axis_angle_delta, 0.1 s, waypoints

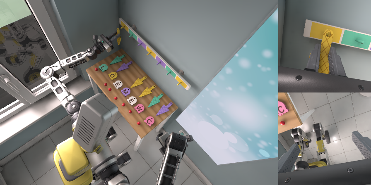R 330 -233 287, 0 0 -100, 0 -100 0, 110. L 494 516 278, 97 13 21, 13 -99 0, 18. Base. Camera 98 -226 1178, 29 32 -90, 84 -54 8

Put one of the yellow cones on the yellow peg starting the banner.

right position: 0.0 0.0 0.0
left position: 0.6 0.1 -0.1; gripper: 0.0
base: 0.0 0.0 0.0
